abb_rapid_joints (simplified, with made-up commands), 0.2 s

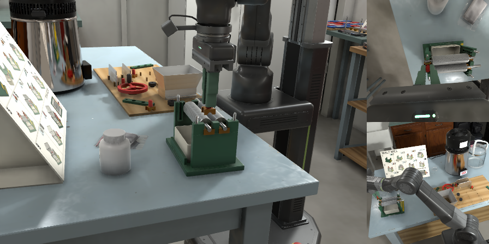R joints -57 50 44 0 86 62, 473 515 993, 0 0 -100, -9 -100 0, 10. Torso joints 398. Base. Camera 823 1241 1256, -35 -86 -36, -93 37 3
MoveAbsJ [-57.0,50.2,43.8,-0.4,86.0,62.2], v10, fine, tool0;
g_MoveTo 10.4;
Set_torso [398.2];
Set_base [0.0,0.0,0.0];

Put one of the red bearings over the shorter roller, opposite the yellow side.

MoveAbsJ [-57.0,50.6,45.3,-0.4,83.9,62.4], v80, fine, tool0;
g_MoveTo 0.0;
Set_base [0.1,0.0,0.0];
